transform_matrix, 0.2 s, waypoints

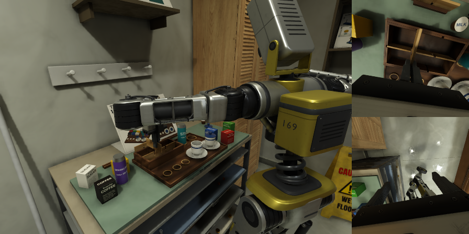R 289 -369 197, 0 0 -100, -81 -58 0, 110. L 348 399 113, 0 -1 -100, 44 -90 1, 4. Base. Camera -416 545 501, 90 -30 -31, -32 -95 -4
right matrix: 0.582 -0.813 0.002 0.289 -0.813 -0.582 -0.004 -0.369 0.004 0.001 -1.000 0.197; gripper: 0.110
left matrix: 0.898 0.440 0.002 0.348 0.440 -0.898 -0.006 0.399 0.000 0.006 -1.000 0.113; gripper: 0.004
base: 0.000 0.000 0.000

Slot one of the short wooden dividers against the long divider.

left matrix: 0.898 0.440 0.031 0.348 0.440 -0.898 0.012 0.399 0.033 0.002 -0.999 0.107
